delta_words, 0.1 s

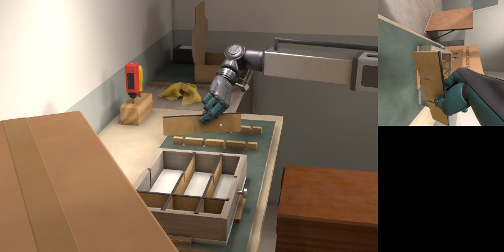R 41 583 1612, -68 72 -11, 19 3 -98, 1, tips 15 41 122, 21 58 122, 5 56 122, -9 31 79, -18 32 71. Base. Camera 745, 0 35 94, 100 1 0

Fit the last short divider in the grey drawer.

R up 4 tipaway 0 close 1t502515494i499492497m500495498r500500499l500500500 B500500500
